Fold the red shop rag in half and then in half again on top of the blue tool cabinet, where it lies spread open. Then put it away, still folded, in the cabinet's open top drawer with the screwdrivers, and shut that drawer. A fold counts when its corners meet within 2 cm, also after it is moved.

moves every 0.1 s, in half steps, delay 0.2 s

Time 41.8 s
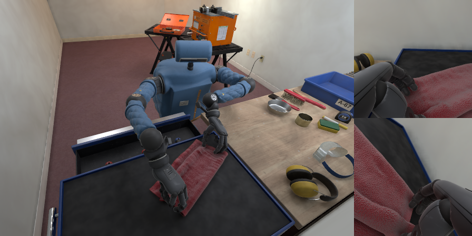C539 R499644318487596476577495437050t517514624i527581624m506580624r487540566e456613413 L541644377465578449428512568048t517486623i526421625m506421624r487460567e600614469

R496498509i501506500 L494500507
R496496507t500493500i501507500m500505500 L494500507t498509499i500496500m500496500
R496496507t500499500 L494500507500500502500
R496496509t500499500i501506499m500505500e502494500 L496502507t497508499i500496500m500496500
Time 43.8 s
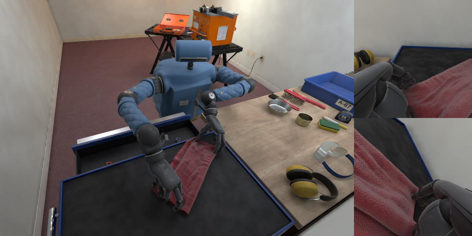C539 R494645323486596476576495435095t516491623i529603624m506602624r487540566e447611416 L538644380462578451428508569085t517505624i528404625m506404625r487460567e600614469

R500498502 Li500505501r500500497
Ri500499501 Lt499494500i500503500r500500497
Lt498500500i500500499r500500497
Lt498502499m500499500r500500497
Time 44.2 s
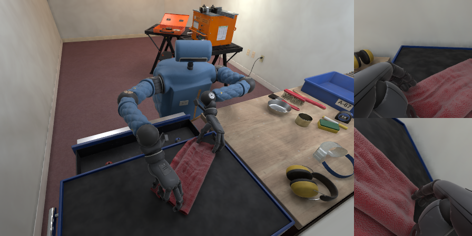C539 R494645322486596476576495435095t516491623i529603624m506602624r487540566e447611415 L538644380462578451428508569069t519495625i527410626m506409625r487460563e600614469

Lt498503499
R501494502i500499500 L500498502t498503499i500499500r500499499
R501484502 L499488504r500499501e494488501
R501472504t501504500i500498500m500497500 L499474504t498500500i500501500m500501500r500500502e495484503
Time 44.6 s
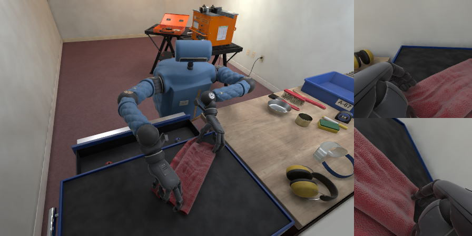C539 R494644322486596476576495435094t516491623i529602625m506602624r487540566e447611415 L538644380462578451428509569072t519497625i528409625m506409625r487459560e600614469

R501464506500502500500t501510500i499493500m500491500 L499466504t499493500i500504500m500504500
R503462505498504501500t500513500i499489500m500488500 L501466504t500485500i499508500m500508499r500500499
R510466500493508504500t500512500i499489500m500488500 L504468501499502496500t501482499i499509500m500510499r500500497
R517472496487512505500t500513500i499490500m500488500 L507472497497504493500t500505499i500501500m500501500r500501505
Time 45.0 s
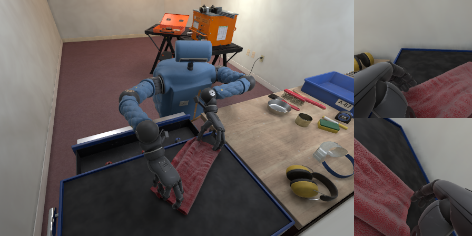C539 R495639322485596476575495434081t517498624i528596625m506596624r487540567e449609416 L538639380462579451428509569066t517494625i527412625m506411625r487459562e600611469

R513482497489508504500t500514500i499489500m500488500 Lt499506499i500503500m500503501r500501506
Rt500506500i499490500m500489500 Lt499501500i500505500m500505501
Rt500503500i499491500m500495500 L501496502500500500500t500494500i500504500m500505500
Rt500502500m500496500 Lt500495500i500505500m500505500
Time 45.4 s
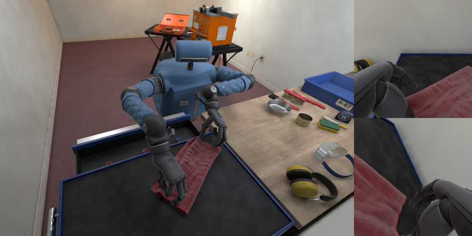C539 R497635320481594471571493430048t517515624i527580625m506579625r487540566e451606416 L538635379464579451430512570055t517490624i527419625m506418625r487460566e599609470

Rt500503500 L501496504t500496500i500504500m500504500
Rt499500500m500499500 Lt500496500
Rt500508499i500495499m500496499r500500499 Lt500494499i500503499m500503499
Rt500501500i500500499m500501500r500500501 Lt500500499i500501500m500501500
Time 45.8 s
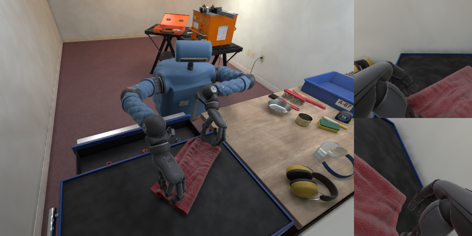C539 R497635320481594471571493430042t517517624i526575625m506575625r487540566e451606416 L538635379464579451430511570044t517484624i526424625m506424625r487460567e599609470

R508498502497500503500t500501500i500501500m500501500 L504498499t500499500
R519498498492502508500r500500501 L509498496501500502500t500501500
R534498494486502515500 L514498493503500503500
R543500489483502521500 L518498492505502503500
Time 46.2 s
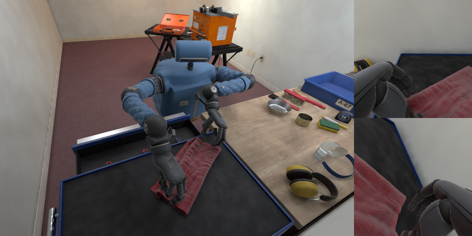C539 R498635320478592469571493430040t517519623i526575625m506575624r487540567e453606416 L539635378463579451430511570040t517482623i526425625m506425625r487460567e600610470

R546504488482502523500 L521502490505502503500
R544508488483502521500 L521506488505500503500
R533514491489502514500 L514514491
R517522496494502507500 L509522496
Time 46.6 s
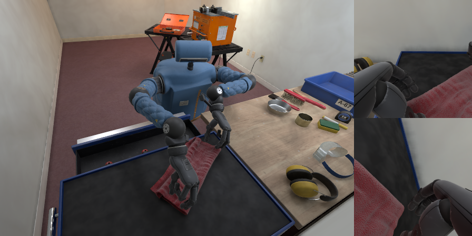C539 R507636316463583458571496430040t517519623i526575625m506575624r487540567e463605415 L543636376461580455430506571040t517482623i526425625m506425625r487460567e601611470

R508528500 L506528499500500500500
R503528503 L503528503
R501518504 L501518502
R499504506
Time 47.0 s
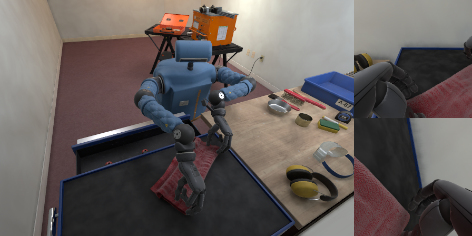C539 R510641314460581456570496429040t517519623i526575625m506575624r487540567e466607414 L544641375461581456430505571040t517482623i526425625m506425625r487460567e601614469

hold
L501496504
hold
hold
R501498504 L501498504
